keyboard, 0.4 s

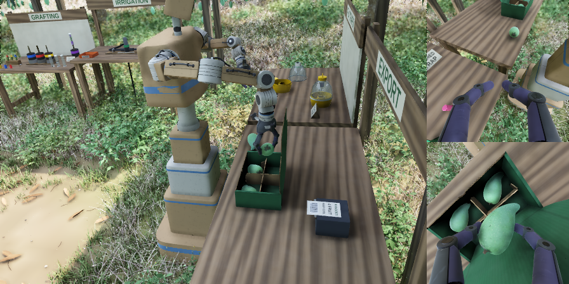R 155 751 1243, 0 100 7, 84 -4 55, 53, tips 0 -35 146, 0 35 146. L 141 739 1976, 17 69 -70, -97 -1 -24, 14, tips 0 15 146, 0 -15 147. Base. Camera 921, -5 49 87, 100 9 0

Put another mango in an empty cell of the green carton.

R> d29 f32 w20 k2 q11 l2 x15
